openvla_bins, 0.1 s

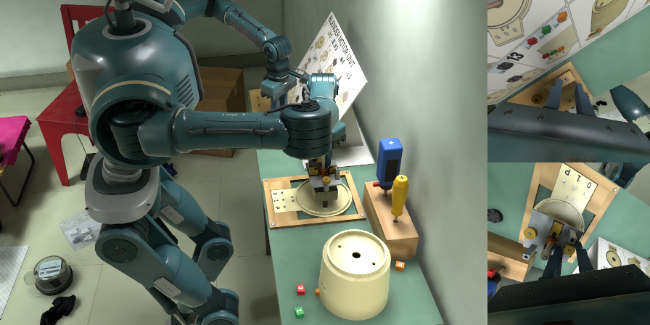R 192 -8 1304, 8 77 63, -68 -42 60, 26. L 108 -152 1573, 7 77 64, -66 51 -55, 25. Base. Camera 1734, -7 -77 -63

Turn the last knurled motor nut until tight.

128 128 128 126 102 107 60 128 128 128 128 128 128 57 128 128 128
